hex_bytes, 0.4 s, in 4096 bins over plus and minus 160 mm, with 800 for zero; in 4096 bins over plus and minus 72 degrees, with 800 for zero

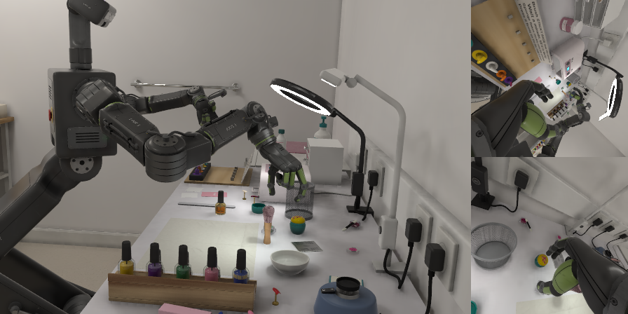R 143 354 1217, 0 100 5, 87 3 -49, 59, tips 15 10 125, 24 83 125, 6 84 125, -10 40 66, -22 39 59. L -64 211 1731, 20 -25 -95, -30 -94 18, 57, tips 15 -11 124, 24 -83 125, 7 -83 125, -10 -40 66, -21 -39 60. Base. Camera 455, 1 21 98, 100 -3 0

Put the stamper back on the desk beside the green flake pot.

85F6337C684C87176F6258008008008008008008008008008008008008008008007FC80480180080080069F800800800800800800800800800800800800800800800800800800
